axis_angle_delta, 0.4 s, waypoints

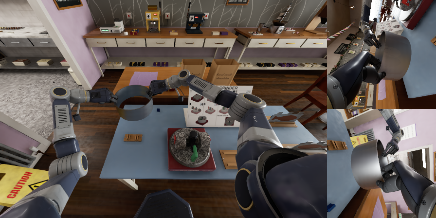R 661 -58 238, 53 36 -77, -23 93 28, 0, tips 18 39 124, 28 52 124, 7 53 125, -10 43 56, -22 41 51. L 649 171 238, 55 -31 -78, 15 95 -27, 0, tips 15 -40 123, 22 -53 126, 6 -53 124, -10 -43 56, -22 -42 51. Base. Camera 115 -17 686, 66 -15 -73, -21 -98 0

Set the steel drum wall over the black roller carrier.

right position: -3.2 -3.0 7.3; rotation: 0.46 -0.09 0.88 0.8; thumb: 0.0 3.1 -1.6; index: -0.9 -1.6 -0.8; middle: -0.2 -1.7 -1.0; ring: 0.0 -0.1 0.1; little: 0.0 0.0 0.0
left position: -3.3 -2.9 7.3; rotation: -0.90 -0.43 0.05 0.7; thumb: 0.0 -2.9 -1.5; index: -0.3 1.7 -0.7; middle: -0.1 1.4 -0.8; ring: 0.0 0.0 0.0; little: 0.0 0.0 0.0
base: 0.0 0.0 0.0
